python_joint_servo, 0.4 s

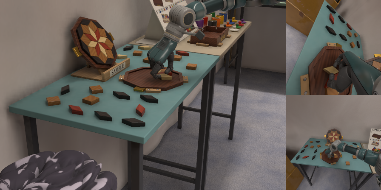R joints 84 34 -98 89 81 -51 -13, 594 -40 18, 9 -23 -97, 40 90 -17, 12, tips 18 27 107, 18 64 108, 6 45 62, -10 42 56, -22 41 51. Torso joints 644. Base. Camera 157 1147 479, 36 -85 -39, -92 -40 1
arm.servo_j([1.469, 0.600, -1.706, 1.554, 1.413, -0.881, -0.221])
arm.gripper.move(0.012)
arm.move_thumb(0.018, 0.027, 0.107)
arm.move_index(0.018, 0.064, 0.108)
arm.move_middle(0.006, 0.045, 0.062)
arm.move_ring(-0.010, 0.042, 0.056)
arm.move_little(-0.022, 0.041, 0.051)
torso.move(0.644)
base.move(0.000, 0.000, 0.000)

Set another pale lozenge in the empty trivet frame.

arm.servo_j([1.479, 0.602, -1.699, 1.559, 1.421, -0.893, -0.221])
arm.gripper.move(0.015)
arm.move_thumb(0.017, 0.025, 0.107)
arm.move_index(0.018, 0.065, 0.109)
arm.move_middle(0.007, 0.045, 0.062)
arm.move_ring(-0.011, 0.042, 0.056)
